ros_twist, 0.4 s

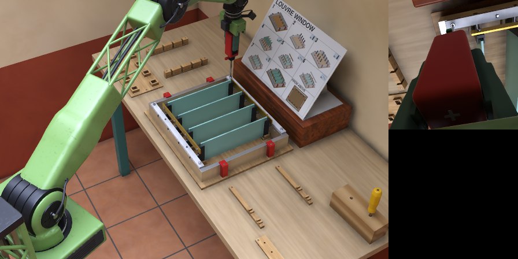R 1090 122 219, 0 1 -100, -29 -96 -1, 42. Base. Camera -377 -957 1493, 55 48 -69, 65 -76 -1

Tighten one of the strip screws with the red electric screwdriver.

twist: {linear: {x: -0.001, y: 0.001, z: -0.001}, angular: {x: 0.00, y: 0.00, z: 0.00}}
gripper: {position: 0.028}
cmd_vel: {linear: {x: 0.000, y: 0.000}, angular: {z: 0.000}}
